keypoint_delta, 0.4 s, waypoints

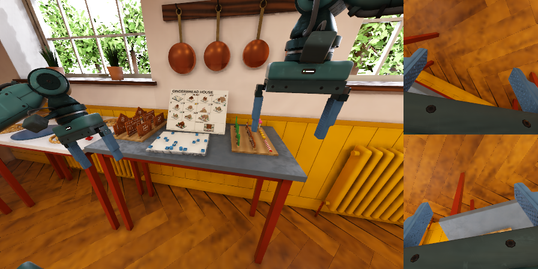R 173 108 255, 0 100 0, -96 0 28, 110. L -282 227 311, 32 94 -10, -94 33 12, 110. Base. Head 16 25. Camera 390, 0 43 90, 100 0 0

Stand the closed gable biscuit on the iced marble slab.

R500499500 L543477497448484537452540494
